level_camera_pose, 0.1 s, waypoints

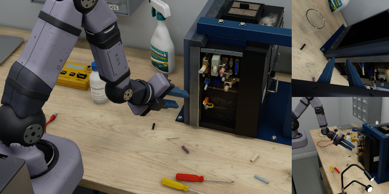R 54 873 1130, 58 58 57, 68 -73 6, 36. Camera 1863, -3 60 80, 100 5 0
R513718533558558557568427506036

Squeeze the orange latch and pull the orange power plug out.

R518721531566544561549413509036
